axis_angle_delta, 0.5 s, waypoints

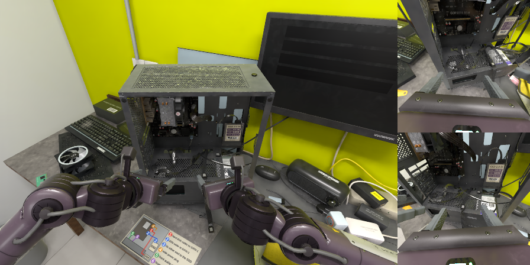R 499 -47 246, 85 24 -47, 28 -96 0, 82. L 506 127 231, 76 -24 -60, -30 -95 -1, 96. Base. Head 0 38. Camera 142 1 681, 79 0 -61, 0 -100 0

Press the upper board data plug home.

right position: 0.3 0.0 -0.1; rotation: -0.11 0.19 -0.98 1.0; gripper: 1.6
left position: 4.0 1.2 -3.2; rotation: 0.31 0.62 0.72 20.8; gripper: 1.6
base: 0.0 0.0 0.0
